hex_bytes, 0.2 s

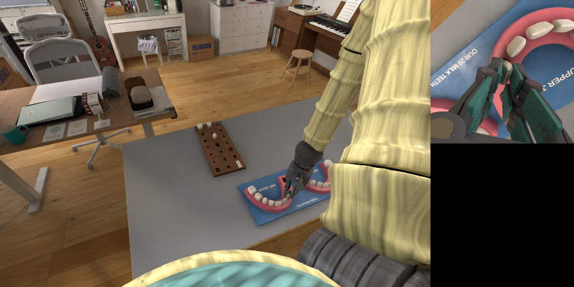R 312 731 454, 0 100 -2, -84 1 54, 12. Base. Head -30 45. Camera 810, 0 71 71, 100 0 0

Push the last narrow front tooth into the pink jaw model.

8057FA8C280B80981CFFF800800800800800
